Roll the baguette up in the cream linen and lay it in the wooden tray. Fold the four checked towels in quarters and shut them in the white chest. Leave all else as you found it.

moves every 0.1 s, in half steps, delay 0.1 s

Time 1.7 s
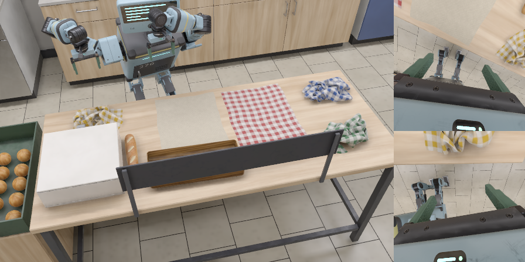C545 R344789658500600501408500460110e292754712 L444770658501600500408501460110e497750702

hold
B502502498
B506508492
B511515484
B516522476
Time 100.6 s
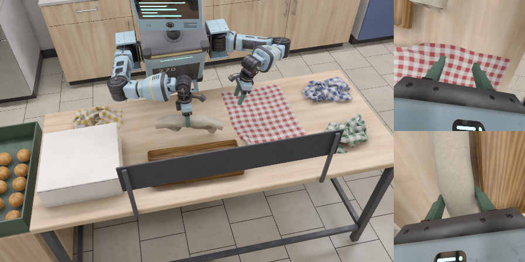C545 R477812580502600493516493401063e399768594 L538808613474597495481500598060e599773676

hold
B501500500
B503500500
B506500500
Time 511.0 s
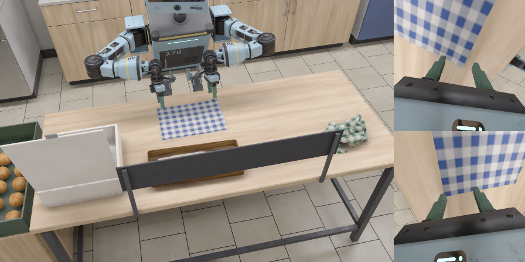C545 R440830633505597477536477410060e358774648 L507831652505597477464523590060e581770681

R524488469504470506500e527484485 L480490497506470506500
R526490463504470506500e527490485 L480492495506470506500
R528490459506470504500e529494486 L476492495506470506500
R530492458506470504500e535494484 L474492497506470506500
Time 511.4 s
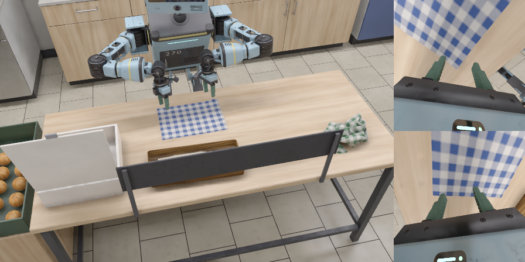C545 R444828627504598482554482418060e364772645 L503829652505598482446518582060e577770678

R532492456504470506500 L472496496506470506500
R534492456504470506500 L472494494504470506500
R534494458504470506500 L472496494504470506500
R534496458504470506500 L472496494506470506500
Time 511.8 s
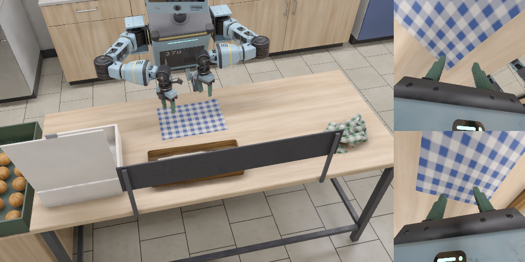C545 R452826616504599488574489434060e373770641 L497828650503599487426511566060e572770674

R532498462506470506500 L472498494506470506500
R534500464504470504500 L470500494504470506500e479500487
R538502464502468502500 L470502492502470504500e471498484
R540504464502468502500 L468504490500468502500e471498484
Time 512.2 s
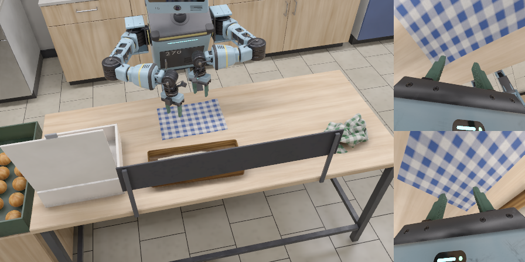C545 R459826609502600492586494450060e383771638 L491827650502600491414506550060e567771671

R544508462502468502500 L466508490500468502500
R548512463502468502500 L464510490500468504500
R550516465502468502500 L464512490500468504500
R550514465502468500500 L464512490500468502500
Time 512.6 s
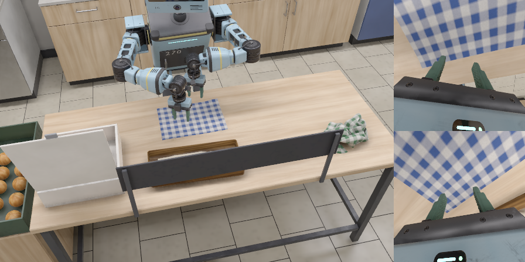C545 R470828600501600496597498475060e396772636 L483829647501600492403503525060e560771668

R546514466502468500500 L466512490500470502500
R542514472502468502500 L468512490500470502500
R535512476500468502500 L474512491500468504500
R527510481500468502500 L480510493500468504500
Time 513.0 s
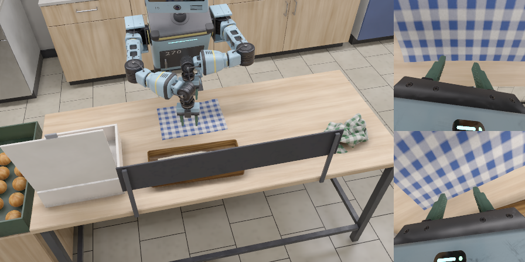C545 R480831594501600499600499499060e411774636 L475832645502600493400502501060e552774665

R519506487502468502500 L486504495500470502500
R510504493502476502500 L490502497500476502500
R504502496500488500500
hold
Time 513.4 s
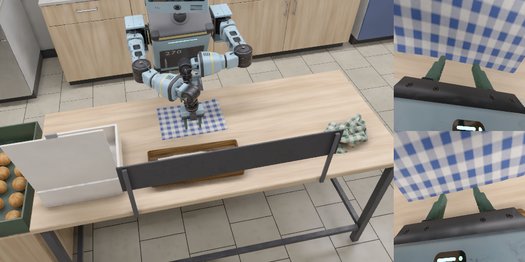C545 R483833592500600500598500518060e420776637 L473833644501600493402500482060e549776664

L500500500500500500500
Le502492500
hold
hold
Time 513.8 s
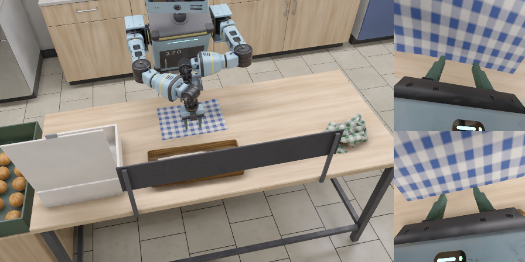C545 R483833592500600500598500520060e420776637 L473833644501600493402500481060e549775664

hold
R502506500e502496500 L498506502
R504514500 L498514504
R508524500 L496524508
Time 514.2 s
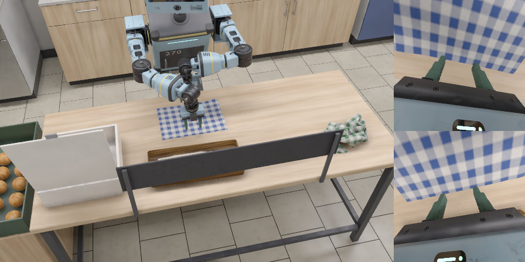C545 R483834592500600500598500519060e420776637 L473834645501600493402500481060e549775664

R510530501 L494530508
R508530500 L494530508
R506528500 L496528506
R502522500 L498520504
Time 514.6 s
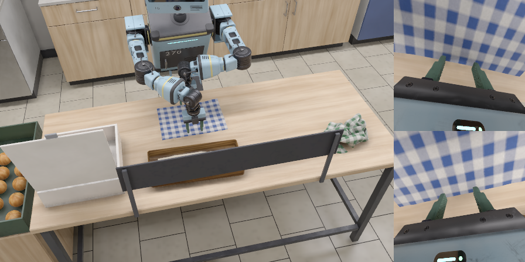C545 R485840592500600500598500519060e422778638 L471840646501600493402500481060e548779663

R502516500 L500516500
R500512500 L500512500
R500508500 L500508500
L500504500
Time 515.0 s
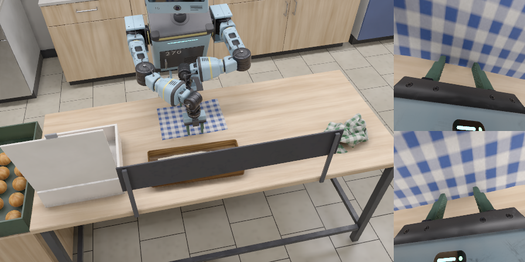C545 R485843592500600500598500519060e423781638 L471843646501600493402500481060e548781663

hold
hold
R500502500 L500506500
R500504500 L500508500
hold
hold
R500506500
R500508500 L500510500
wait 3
R500508498502500500490 L500510500500500498490
